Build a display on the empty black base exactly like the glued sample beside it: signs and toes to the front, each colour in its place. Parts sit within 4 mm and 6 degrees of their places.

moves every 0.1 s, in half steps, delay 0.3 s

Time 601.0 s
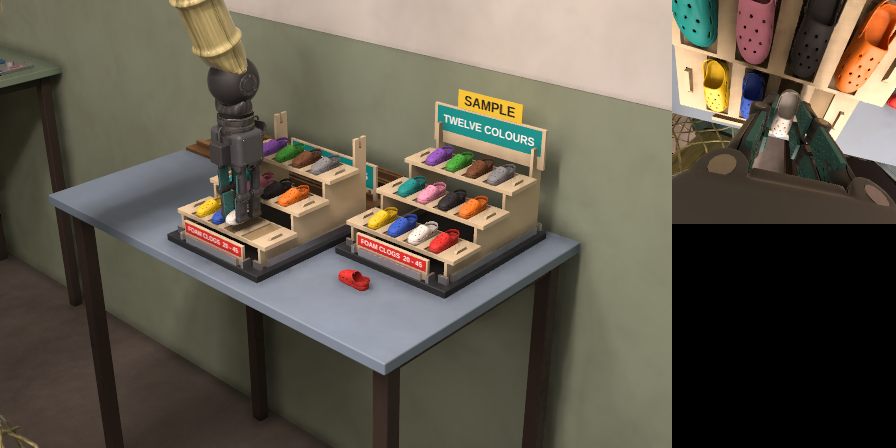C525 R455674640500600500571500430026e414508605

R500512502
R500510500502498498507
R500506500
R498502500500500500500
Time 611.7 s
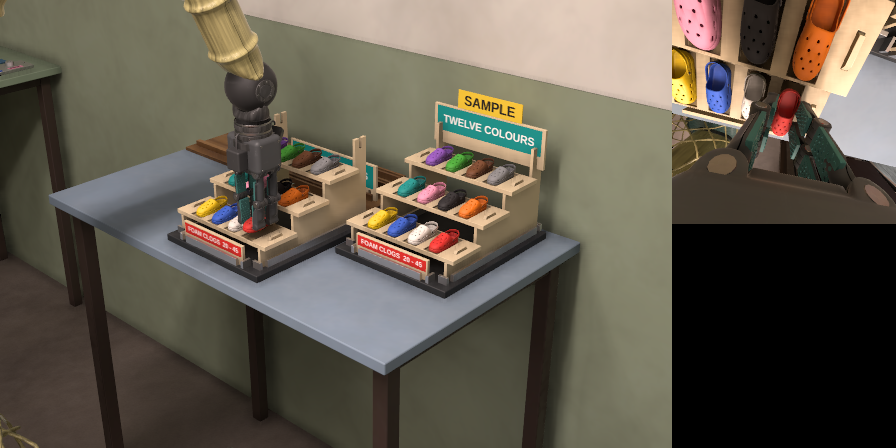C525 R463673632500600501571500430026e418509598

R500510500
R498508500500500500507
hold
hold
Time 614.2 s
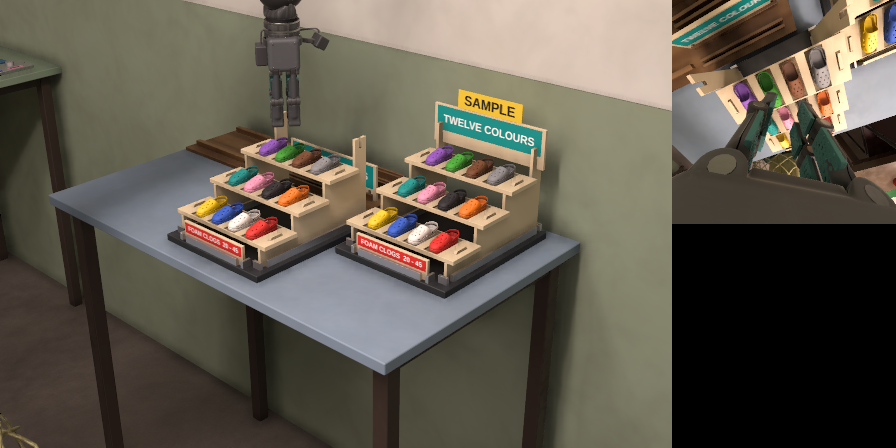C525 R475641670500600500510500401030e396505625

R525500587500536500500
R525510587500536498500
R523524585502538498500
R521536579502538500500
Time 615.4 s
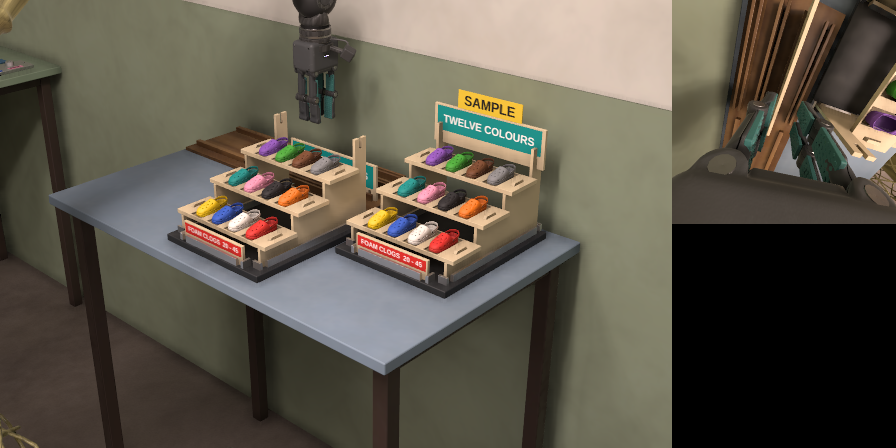C525 R488658719500600500432500427030e402538663

hold
R498500500
hold
hold
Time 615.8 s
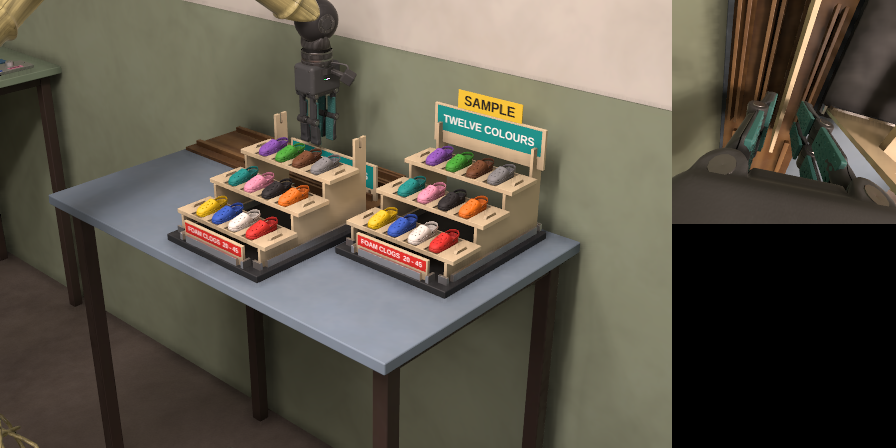C525 R489668719500600501429500430030e404543665

hold
R500512498
R502528498500498500500
R502544500
R500550500
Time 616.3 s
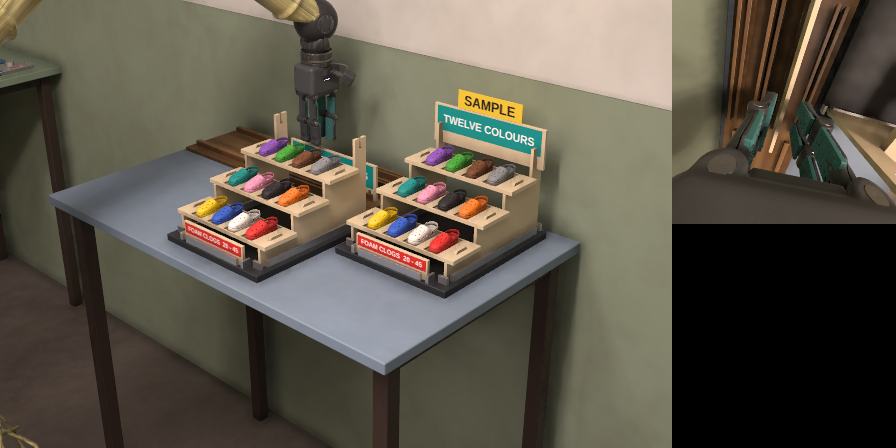C525 R489668719500600501429501430030e404543665

R498538500
R498522500
R500508500500500498500
R500502500
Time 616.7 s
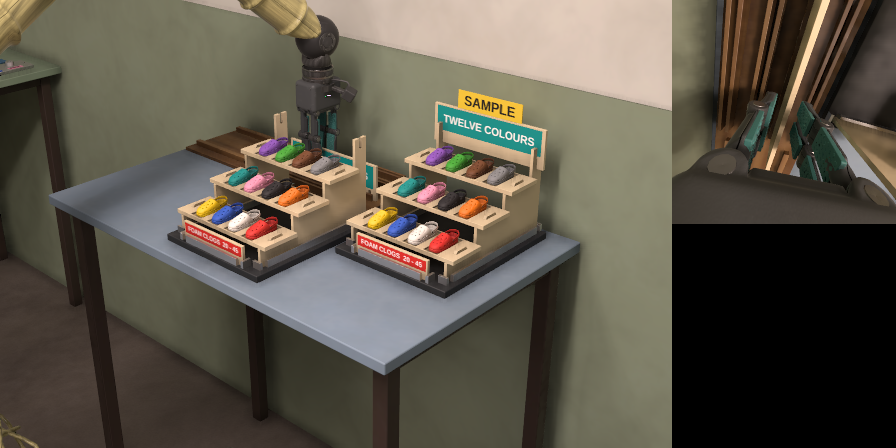C525 R489677719500600501430500429030e407547667

hold
R498498500500500500470
hold
R500500500
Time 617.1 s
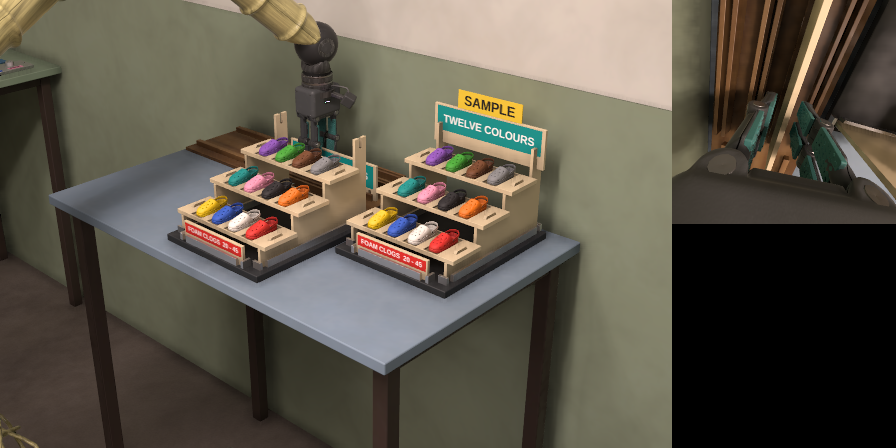C525 R489679719501600501430501429030e407549667

hold
hold
hold
hold
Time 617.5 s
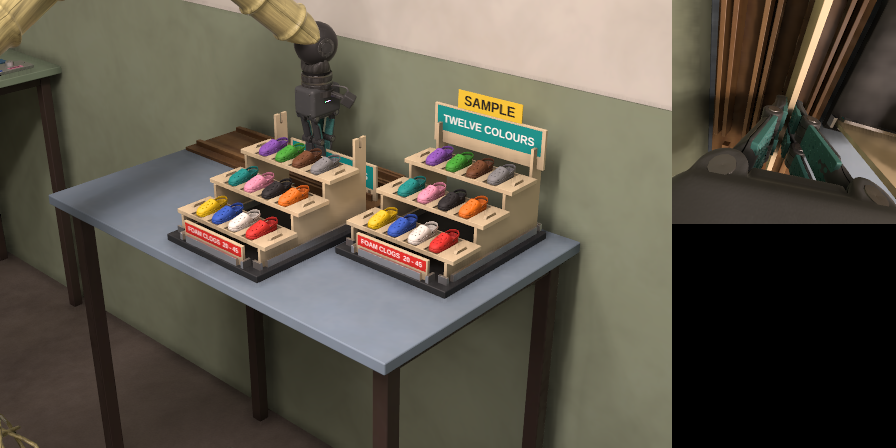C525 R489679719501600501430501429005e407549667

hold
R500488500
R500474500
R500456500
R498442498
R498424496
R498408492
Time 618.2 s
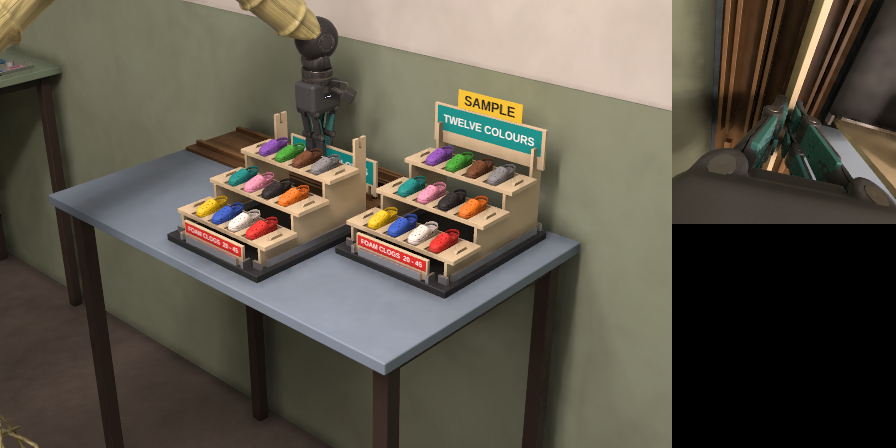C525 R489676719501600501430501429005e407548667

R497398484
R495398476
R493400464
R490406450498502502500
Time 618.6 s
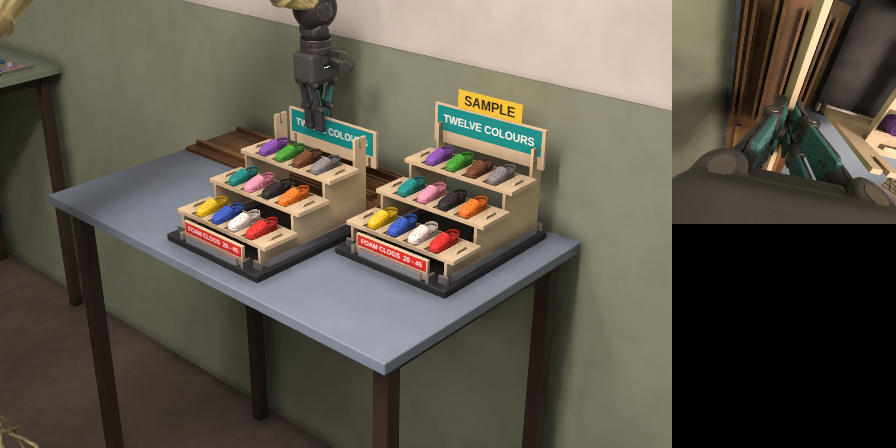C525 R489661718501600501430501429005e402539663

R487416435
R483428425
R481442415
R481458415
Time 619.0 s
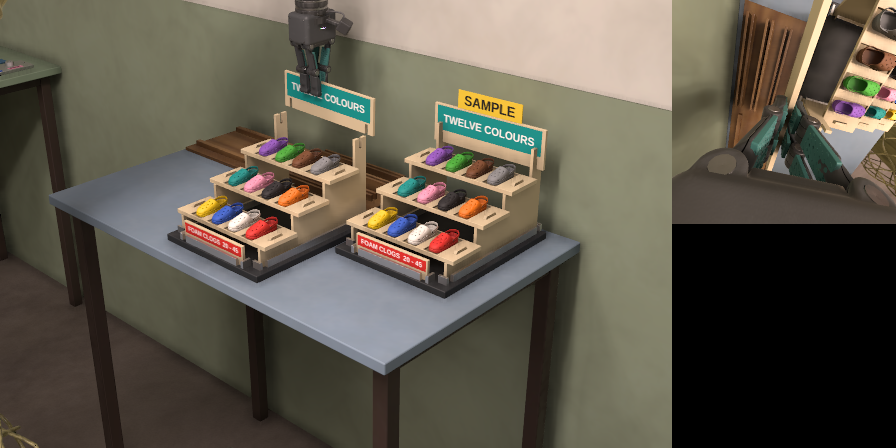C525 R487638709501600501429501430006e396526656

R486494439
R493526468
R498532490498500500500
R500518498
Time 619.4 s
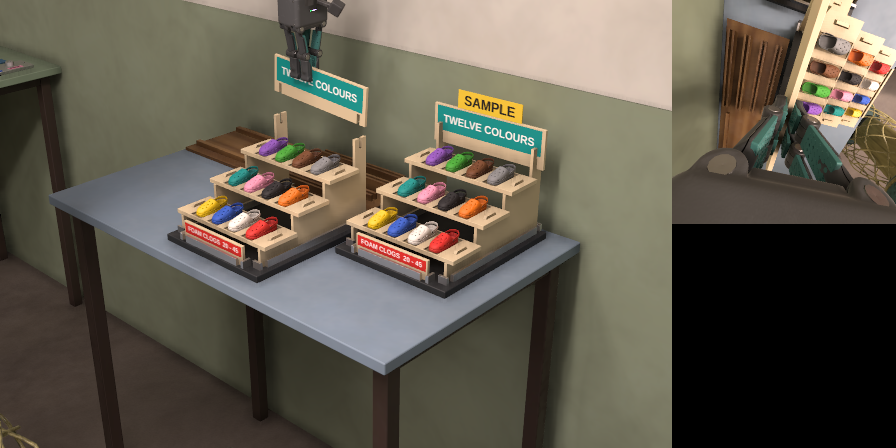C525 R483627692501600501429501430005e389513645

hold
hold
hold
hold
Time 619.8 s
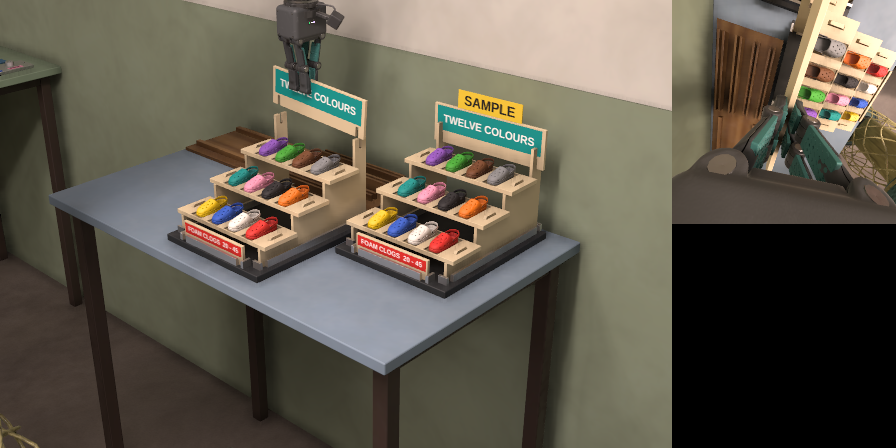C525 R483632689500600500429500430005e389513644

hold
hold
hold
hold
